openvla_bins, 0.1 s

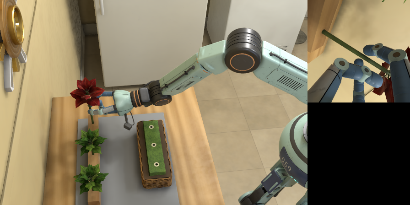R -220 26 1334, -97 24 9, -23 -64 -73, 27, tips 0 29 102, 15 9 145, -15 9 144. Base. Camera 1134, 1 -68 -74

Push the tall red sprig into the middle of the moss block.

128 128 128 128 128 128 29 128 128 128 126 127 127 130 128 127 128 128 128
